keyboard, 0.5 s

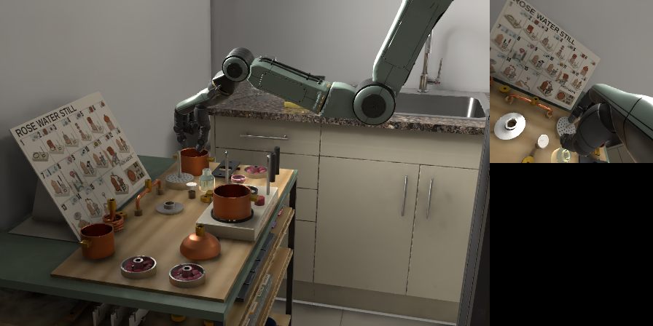R -140 486 1528, -5 100 3, -86 -5 50, 14, tips 20 32 149, 20 78 150, 8 52 90, -14 48 80. Base. Camera 1504, 0 33 94, 100 -1 0

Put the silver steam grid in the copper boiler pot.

> a37 f5 w65 q9 j1 x13 thumb 0 4 1 index -1 3 1 middle 0 0 1 ring 0 0 1
